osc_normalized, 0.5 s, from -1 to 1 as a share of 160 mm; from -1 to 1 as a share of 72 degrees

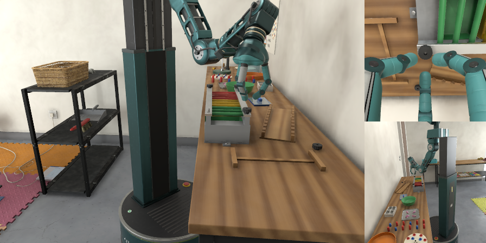R 518 -72 155, 0 0 -100, -22 97 0, 25, tips 0 -22 151, 18 10 150, -18 10 150. Base. Camera 1011 -737 355, -73 60 -33, 64 77 -1

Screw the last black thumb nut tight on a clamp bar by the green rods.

[-0.003, -0.001, 0.339, -0.001, -0.003, 0.209, 0.55, 0.000, -0.067, 0.030, 0.081, 0.048, 0.040, -0.083, 0.043, 0.039, 0.000, 0.000, 0.000]
